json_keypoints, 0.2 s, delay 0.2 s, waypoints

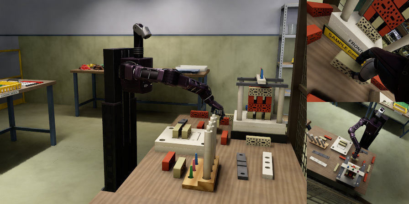R 566 88 87, 0 0 -100, 97 24 0, 24, tips 12 21 104, 19 58 105, 6 58 105, -8 34 51, -18 33 45. Base. Camera 1174 -1701 586, -50 84 -21, 86 51 0
{"arm": {"points": [565.8, 87.9, 206.9, 544.6, 82.6, 86.9, 587.7, 93.5, 87.0], "thumb": [12.3, 20.7, 104.0], "index": [19.3, 57.5, 105.1], "middle": [6.0, 57.9, 105.1], "ring": [-8.5, 34.0, 50.5], "little": [-17.8, 32.9, 45.5]}, "base": [0.0, 0.0, 0.000]}

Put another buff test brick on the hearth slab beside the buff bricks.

{"arm": {"points": [562.8, -9.0, 245.2, 548.4, -12.4, 125.1, 577.6, -5.3, 125.2], "thumb": [15.0, 45.2, 95.4], "index": [18.3, 44.6, 101.5], "middle": [5.2, 45.9, 100.8], "ring": [-8.5, 34.5, 48.7], "little": [-17.6, 33.4, 43.7]}, "base": [-0.2, 0.4, -0.001]}
